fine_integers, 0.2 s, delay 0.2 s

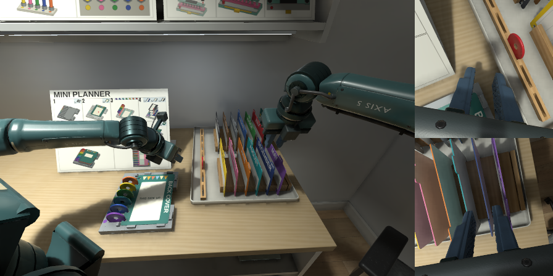R 556 65 187, 30 16 -94, 50 -87 1, 23. L 456 348 94, 59 -5 -81, -8 -100 0, 24. Base. Head 28 35. Camera 107 41 490, 72 38 -57, 47 -88 0
55623,6492,18692,-29136,-7823,-5121,2261,45649,34814,9369,29630,-1164,9644,2374,0,0,0,4881,6121

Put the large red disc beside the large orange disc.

55643,6479,18673,-29128,-7822,-5115,2261,51405,29724,9185,30447,6230,9918,2374,1,0,0,4857,6133
